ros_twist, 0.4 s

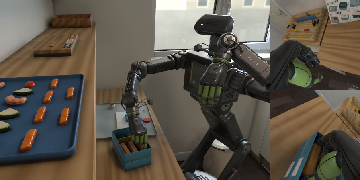R 524 114 78, 2 3 -100, 7 100 3, 60, tips 15 -5 125, 15 97 126, 6 44 69, -10 41 62, -21 40 56. L 372 335 373, -1 0 -100, -90 -43 1, 18, tips 15 -30 125, 21 -63 125, 5 -63 125, -12 -63 122, -27 -66 109. Base. Camera 939 895 740, -40 -82 -40, -90 44 0

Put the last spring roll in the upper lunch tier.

right_twist: {linear: {x: 0.001, y: 0.000, z: -0.013}, angular: {x: 0.00, y: 0.00, z: 0.00}}
right_gripper: {position: 0.057}
right_thumb: {thumb_x: 0.000, thumb_y: 0.000, thumb_z: 0.000}
right_index: {index_x: 0.000, index_y: 0.000, index_z: 0.000}
right_middle: {middle_x: 0.000, middle_y: 0.000, middle_z: 0.000}
right_ring: {ring_x: 0.000, ring_y: 0.000, ring_z: 0.000}
right_little: {little_x: 0.000, little_y: 0.000, little_z: 0.000}
left_twist: {linear: {x: 0.000, y: 0.000, z: 0.000}, angular: {x: 0.00, y: 0.00, z: 0.00}}
left_gripper: {position: 0.018}
left_thumb: {thumb_x: 0.000, thumb_y: 0.000, thumb_z: 0.000}
left_index: {index_x: 0.000, index_y: 0.000, index_z: 0.000}
left_middle: {middle_x: 0.000, middle_y: 0.000, middle_z: 0.000}
left_ring: {ring_x: 0.000, ring_y: 0.000, ring_z: 0.000}
left_little: {little_x: 0.000, little_y: 0.000, little_z: 0.000}
cmd_vel: {linear: {x: 0.000, y: 0.000}, angular: {z: 0.000}}
